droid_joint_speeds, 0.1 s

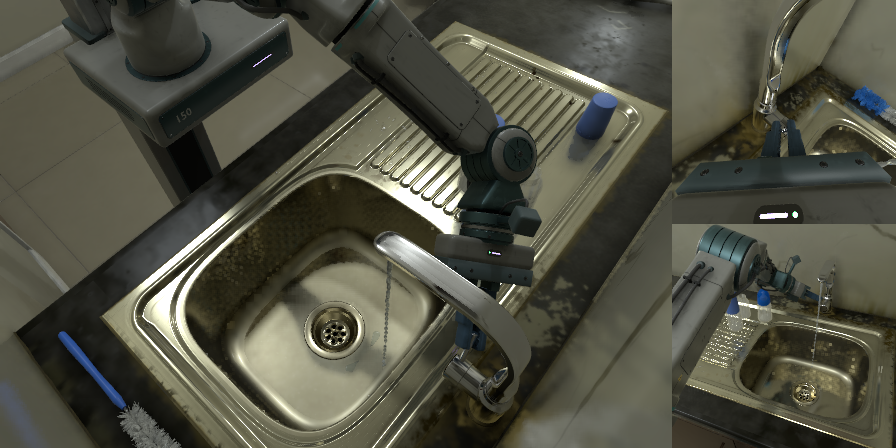R joints 3 65 17 64 91 -62 96, 806 -99 951, 42 -74 -52, -71 -63 32, 9. Torso joints 573. Camera 849 -334 1516, -41 37 -83, 74 67 -7

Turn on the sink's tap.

[0.00, -0.01, 0.00, 0.01, 0.00, 0.00, 0.01, 0.93, 0.000]
